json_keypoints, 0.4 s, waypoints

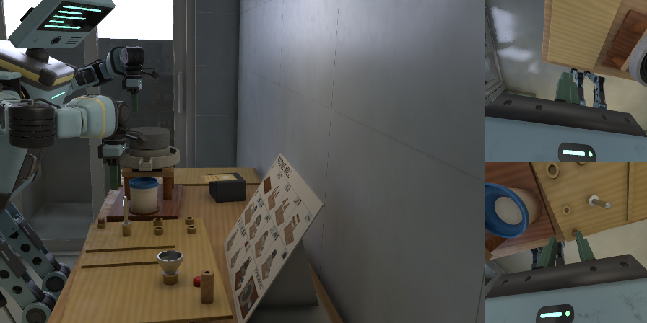R 368 -262 942, 0 0 -100, -6 -100 0, 36. L 372 315 1082, 1 1 -100, -1 -100 -1, 0. Base. Camera 569 -1648 1358, 12 96 -24, 99 -12 3
{"right": {"points": [368.9, -262.0, 1062.3, 370.0, -234.1, 942.3, 366.8, -290.0, 942.3]}, "left": {"points": [370.8, 314.1, 1201.7, 371.7, 305.4, 1081.6, 372.0, 325.4, 1081.8]}, "base": [0.0, 0.0, 0.000]}

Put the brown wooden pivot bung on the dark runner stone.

{"right": {"points": [321.2, -276.0, 985.3, 326.8, -249.3, 865.1, 312.9, -303.6, 865.4]}, "base": [0.0, 0.1, 0.000]}
